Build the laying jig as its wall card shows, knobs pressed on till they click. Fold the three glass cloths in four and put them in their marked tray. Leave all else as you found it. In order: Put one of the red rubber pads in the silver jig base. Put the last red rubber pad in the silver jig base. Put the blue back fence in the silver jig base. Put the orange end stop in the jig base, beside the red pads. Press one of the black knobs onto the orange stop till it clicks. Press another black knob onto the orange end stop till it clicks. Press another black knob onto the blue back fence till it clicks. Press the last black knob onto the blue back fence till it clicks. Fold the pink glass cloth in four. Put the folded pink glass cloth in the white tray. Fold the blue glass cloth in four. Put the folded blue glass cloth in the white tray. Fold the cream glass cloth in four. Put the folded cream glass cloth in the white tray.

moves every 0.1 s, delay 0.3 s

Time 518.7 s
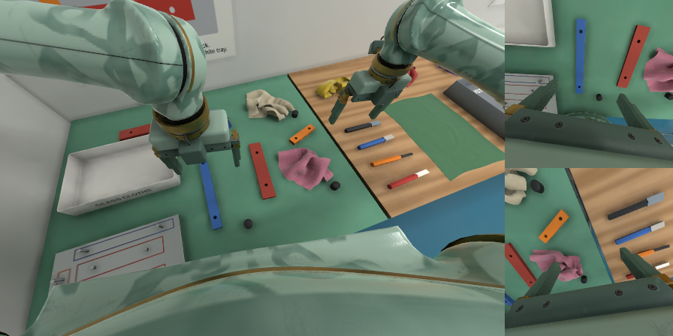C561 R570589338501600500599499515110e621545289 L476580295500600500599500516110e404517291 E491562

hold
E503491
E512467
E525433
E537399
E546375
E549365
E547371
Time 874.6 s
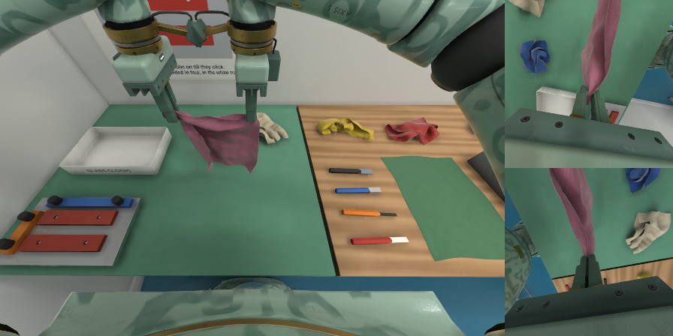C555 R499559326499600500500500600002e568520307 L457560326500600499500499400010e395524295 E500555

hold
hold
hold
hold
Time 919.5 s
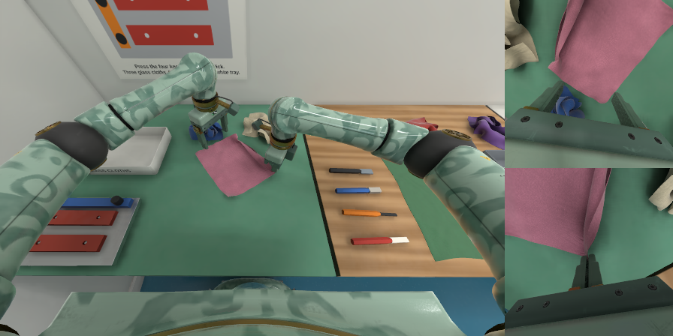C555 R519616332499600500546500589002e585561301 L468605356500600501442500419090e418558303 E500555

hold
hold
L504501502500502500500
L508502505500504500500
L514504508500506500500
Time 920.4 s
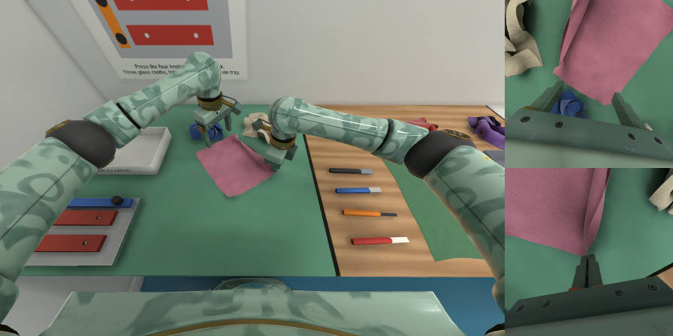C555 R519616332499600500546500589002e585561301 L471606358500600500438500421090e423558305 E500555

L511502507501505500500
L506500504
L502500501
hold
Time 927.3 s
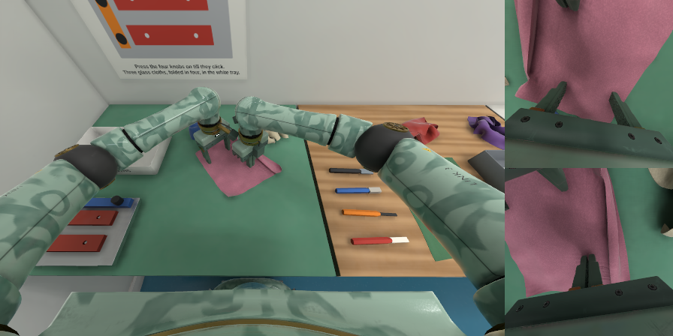C555 R499621340500600500572500569002e562561305 L468623352500600500430500428080e418568299 E500555

R509500509 L500501499
R509499509
R509499508
R510499508
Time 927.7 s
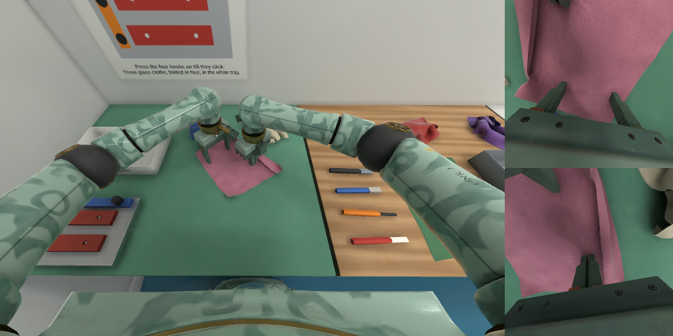C555 R501621343500600500572500569002e563561305 L468623352500600500430500428080e418568300 E500555

R510500509
R509500509
R509500508 L500502500
R509499508
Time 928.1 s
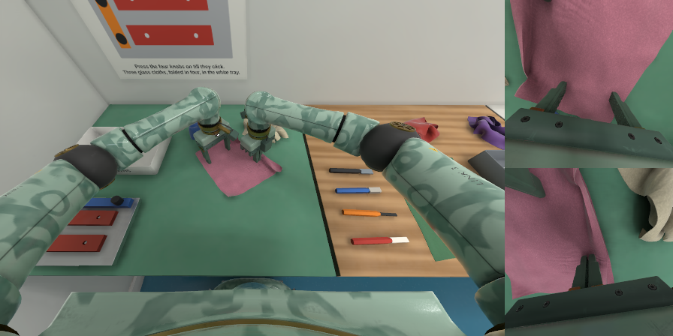C555 R505621346500600500572500569002e564560305 L468623352500600500430500429080e418568299 E500555

R509500509
R509500509 L500501500
R509500508
R509499508
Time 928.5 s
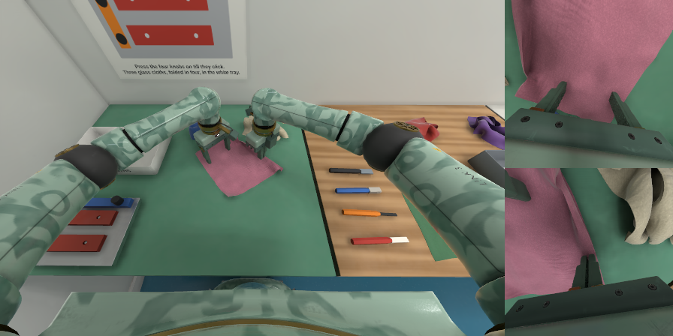C555 R509621350500600500572500569002e565560305 L468623352500600500430500429080e418568300 E500555

R508499507
R505500505
R503500503
L500502499
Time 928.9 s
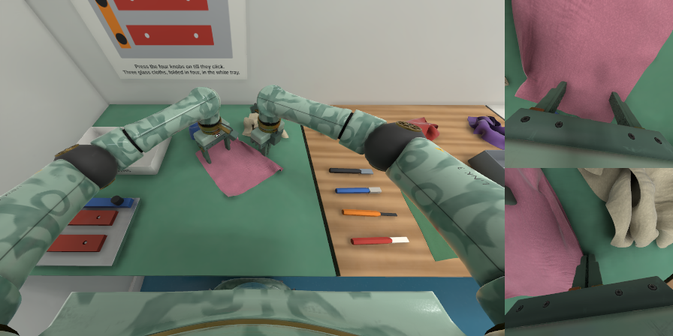C555 R513621354500600500572500569002e566560305 L468623352500600500430500428080e418568300 E500555

hold
hold
R500496499 L500501500
R500492499
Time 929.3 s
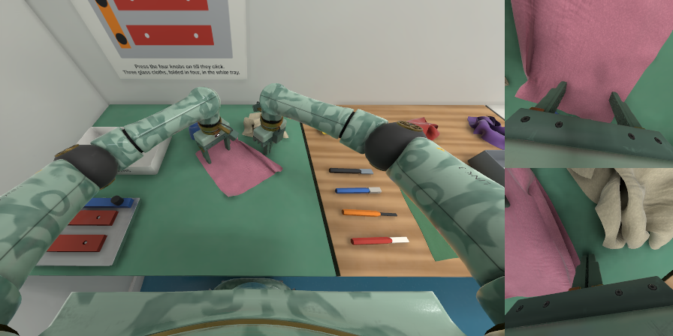C555 R514621355500600500572500569002e566560305 L468623352500600500430500429080e418568299 E500555

R500487500
R500484500 L500502500
R500486500
R500489500
L500501500
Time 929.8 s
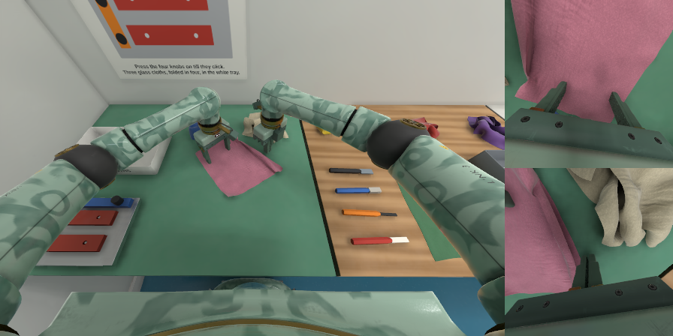C555 R514618355500600500572500569002e567558306 L468623352500600500430500429080e418568300 E500555

hold
R500500500
hold
R500499499500500499540
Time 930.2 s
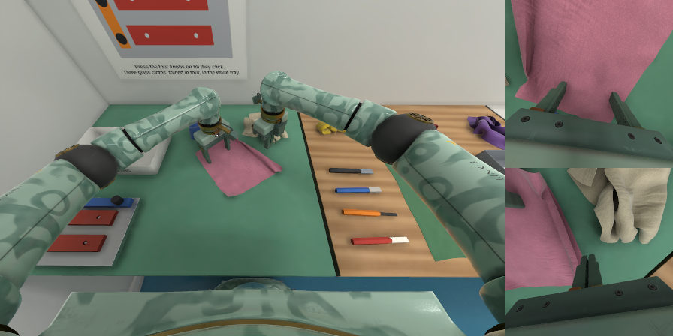C555 R514614355500600500572500569002e568556306 L468623352500600500430500429080e418568300 E500555

R501497496500500499540
R503495491500500500540
R506493486
R507490482 L500502499
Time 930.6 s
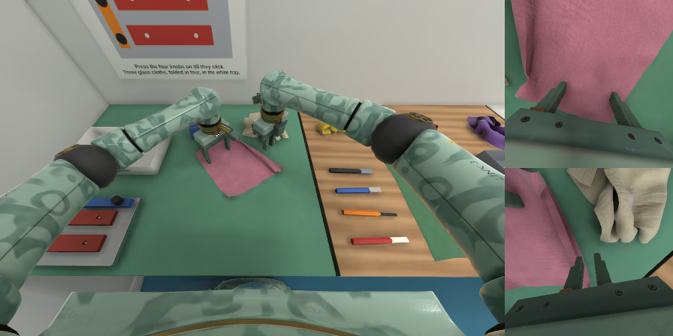C555 R514614355500600500572500569036e568556306 L468623352500600500430500428080e418568300 E500555

R507489480
R508489480 L500501500
R508489480
R507489480 L500502500
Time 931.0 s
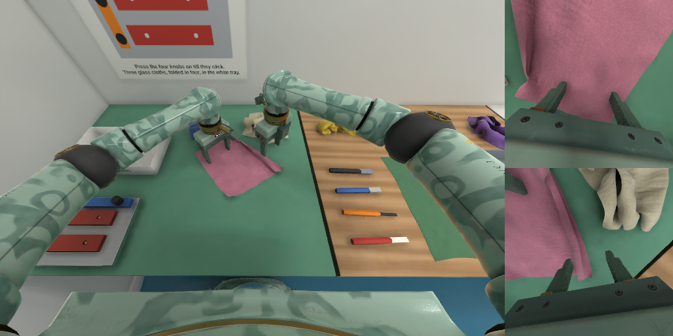C555 R517610349500600501572500569060e574555306 L468623352500600500430500429080e418568299 E500555

R506492483
R505494488
R502497494
hold
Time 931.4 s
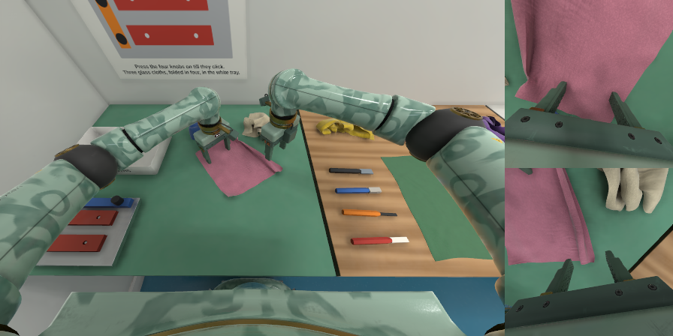C555 R520606341500600501572500569060e581552304 L468623352500600500430500428080e418568300 E500555

L500501500
hold
hold
R500500498500501500488 L500496500500499499500
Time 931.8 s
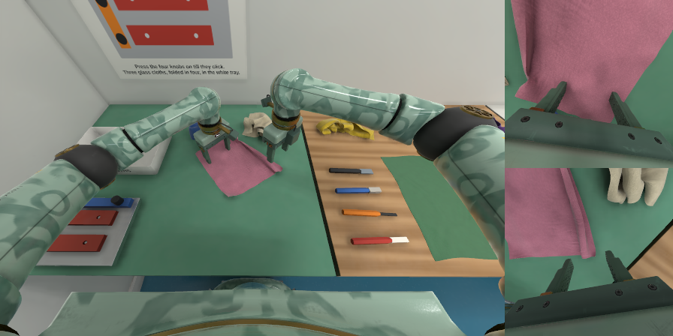C555 R521605338500600500572500569060e584551304 L468623352500600500430500428080e418568300 E500555

R500502495500502500500 L500490500500497499500
R500503492500503500500 L501483501501495500500
R499504489500504500500 L503479501501494500500
R499505488500504500500 L506480502500491500500
R500505488500504500500 L509485503500487500500
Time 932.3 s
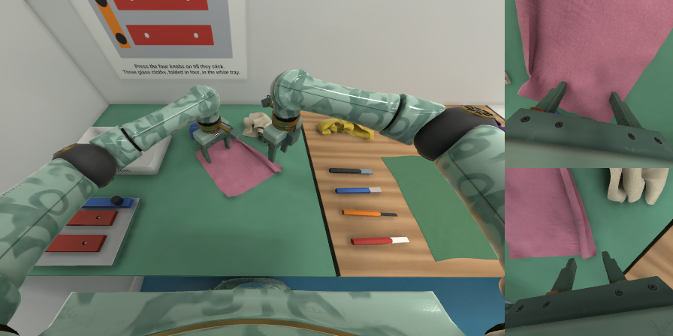C555 R521606337500600500573500568048e584551303 L468621352501600499431500427080e417567300 E500555

R500504488500503500500 L512488504500485500500
R500504488500503500500e503506497 L513490504500484500500
R499504488500503500500 L513491504500484500500
R499504489 L514491504500484500500
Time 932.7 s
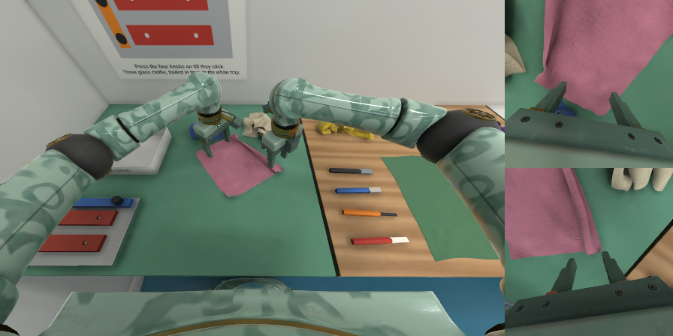C555 R520608333500600500577500564048e586552303 L470614353500600500442501419080e418563302 E500555

R499504489500502500500 L514491504500484500500
R500504489500503500500 L514491504500484500500
R500503490 L511493503500487500500
R500503492499501500500 L508495502500490500500
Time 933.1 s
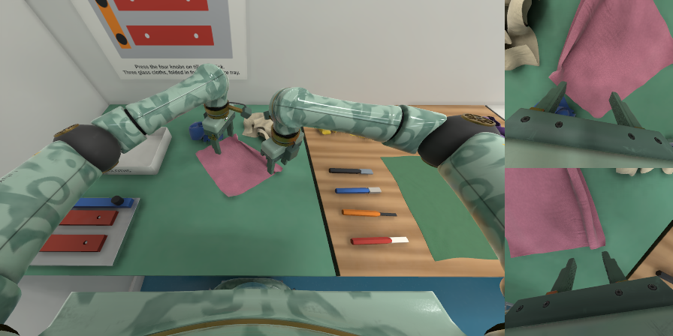C555 R520610328500600501579500561048e587554302 L476610355500600500462500407080e423559304 E500555

L504497501
hold
hold
hold
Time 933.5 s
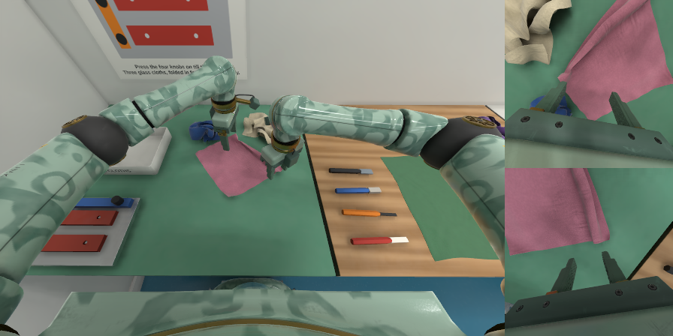C555 R520611325500600500581500559048e588554301 L480607356500600500481500402080e428556306 E500555

B501500500
B505500500
B509500500
B514500500
B517500500
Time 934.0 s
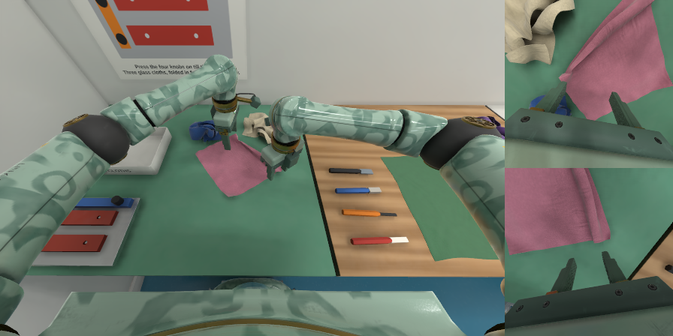C555 R520612324500600500581500559048e588555302 L481607357500600500482500402080e429556306 E500555

B518500500
B517500500
B516500500
B512500500
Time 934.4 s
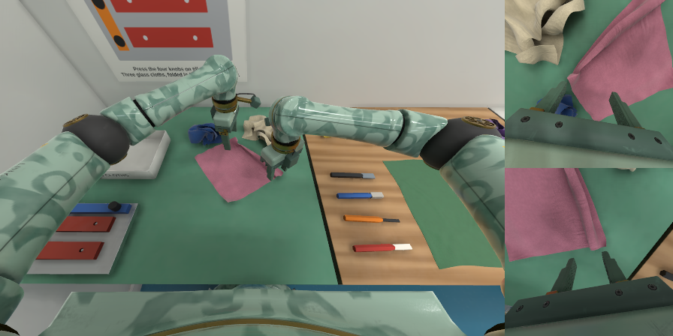C555 R520612324500600500581500559048e588555301 L481607357500600500482500402080e429556306 E500555

B508500500
hold
hold
hold
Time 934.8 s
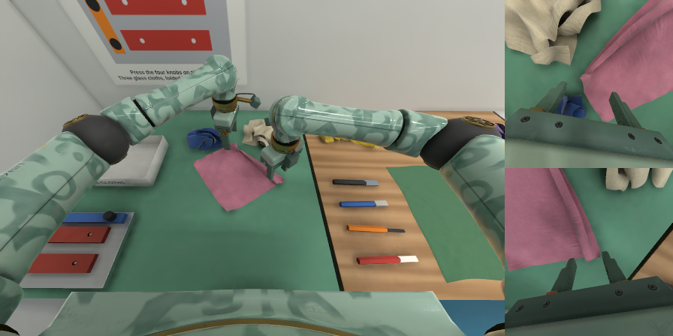C555 R520612324500600500581500559048e588554301 L481607357500600500482500402080e429556306 E500555

hold
R500502500500500500497 L501502500500498500462
R501505500 L502504501500496500500
R502509500 L503507502500493500500
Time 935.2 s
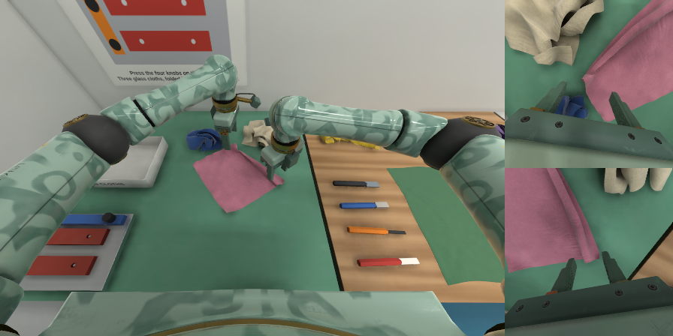C555 R520612324500600500581500559048e588554302 L481607357500600500482500402080e429556306 E500555

R503512500 L504509503500492500500
R502511499 L503508502500492500500
R501508500 L503506501500494500500
hold
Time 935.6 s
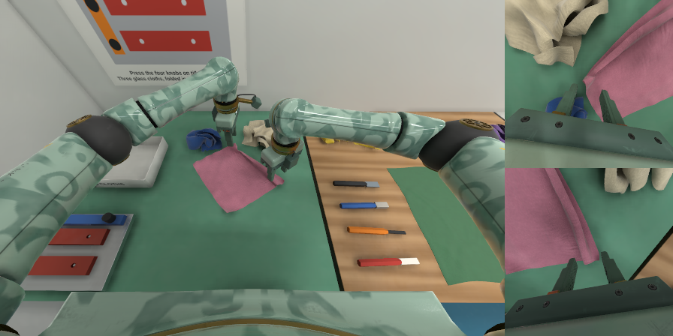C555 R520614325500600500581500559045e588556301 L482609357500600500488500401042e430557306 E500555

hold
hold
hold
R500502499
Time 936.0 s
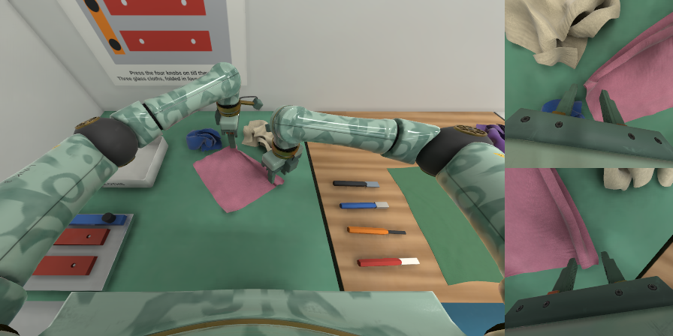C555 R521617325500600500581500559045e588558300 L483612358500600500496500400042e432558306 E500555

R500504499
R500507499501500499500
R500508500
R500508500
R501506500
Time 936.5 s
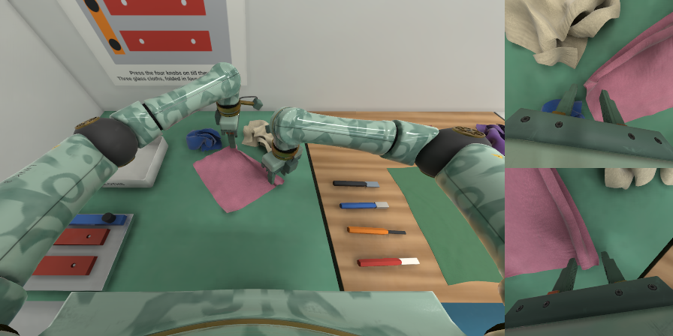C555 R521619325500600500581500559045e588559300 L483612358500600500496500400042e432558306 E500555

hold
hold
hold
hold
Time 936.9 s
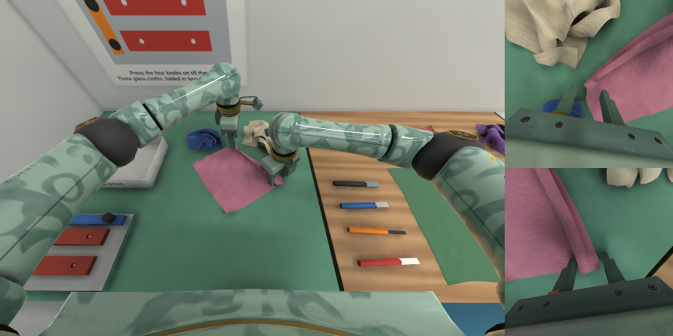C555 R521622325501600501581499559045e588561300 L483612358500600500496500400042e432558306 E500555

R500500499
R500501499
R500502499
R500502500
hold
R500502500 L500500500
hold
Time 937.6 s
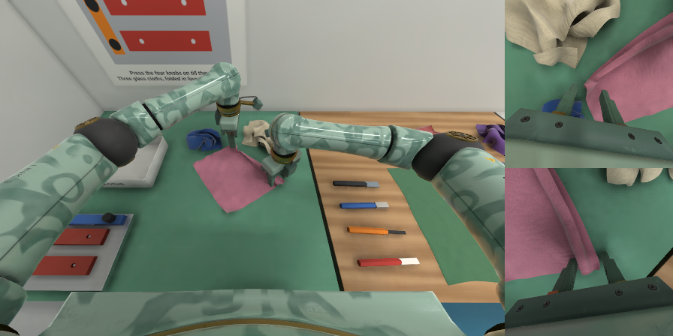C555 R521622325501600501581499559045e588561299 L483612358500600500496500400042e432558306 E500555

hold
hold
R500501500
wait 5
R499501500500500501500
hold
hold
R499501499500501500500
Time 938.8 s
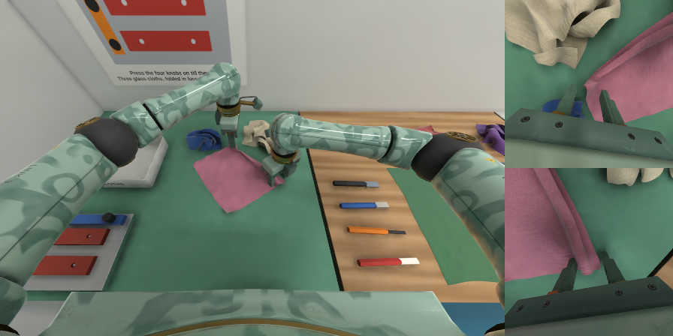C555 R521622325501600500581499559045e588561300 L483612358500600500496500400042e432558306 E500555

hold
hold
hold
hold
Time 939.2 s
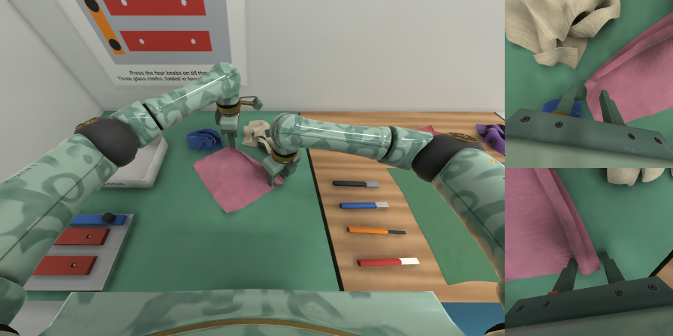C555 R521622325500600500581500559045e588561299 L483612358500600500496500400042e432558306 E500555

R499501500500500501500
hold
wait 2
R499501499500500500500
hold
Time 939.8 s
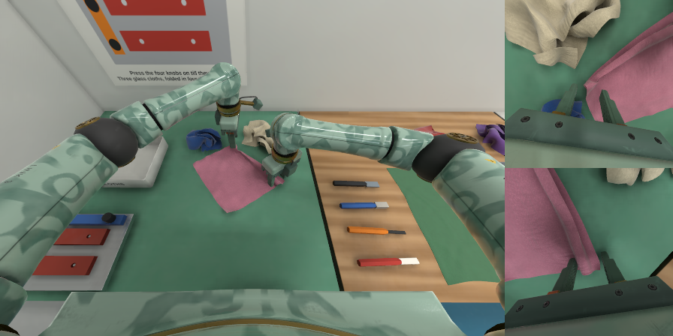C555 R521623325499600499581501559045e588562299 L483612358500600500496500400042e432558306 E500555

hold
R499501499500500501500
R499501499499500501500
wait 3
R499502499500500501500
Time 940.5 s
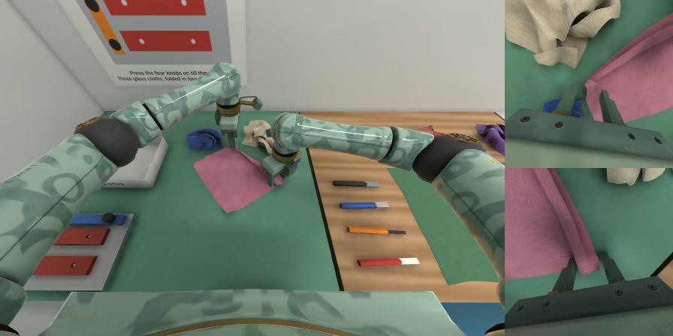C555 R521622325499600499581502559045e589562299 L483612358500600500496500400042e432558306 E500555

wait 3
R499501499500500500500
hold
R499501499500500500500
hold
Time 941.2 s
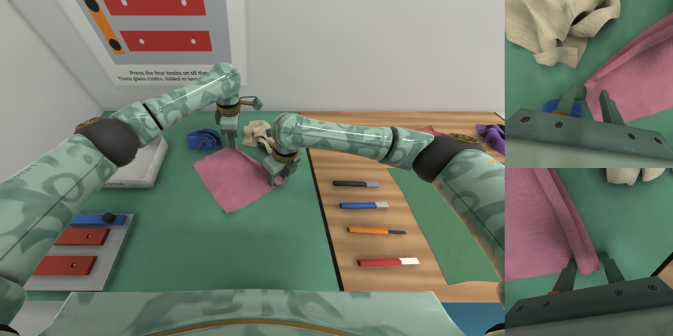C555 R521622325498600499581502558045e589562299 L483612358500600500496500400042e432558306 E500555

hold
R500501500500500500497
R502502501
R503501502500500500497
R504501503
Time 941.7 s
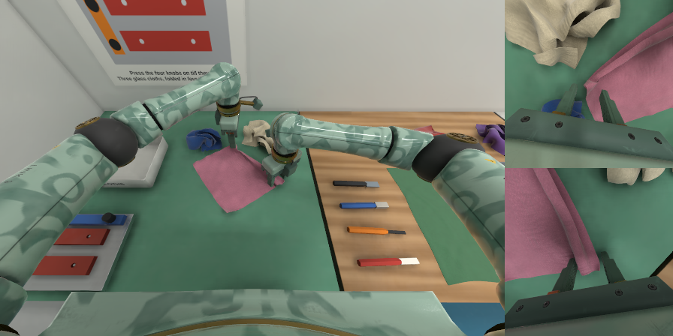C555 R521623325499600499581501558043e588562299 L483612358500600500496500400042e432558306 E500555

R504501503500500500497
hold
R502501501501500500497
hold
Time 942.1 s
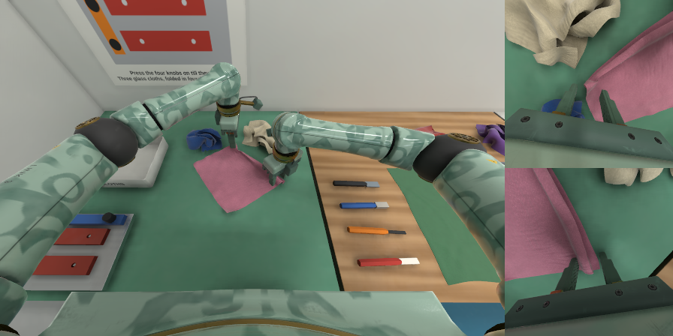C555 R522623325499600499581502558036e589562299 L483612358500600500496500400042e432558306 E500555

hold
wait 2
R502501501500500499497
R503502502500500499496
R505502503
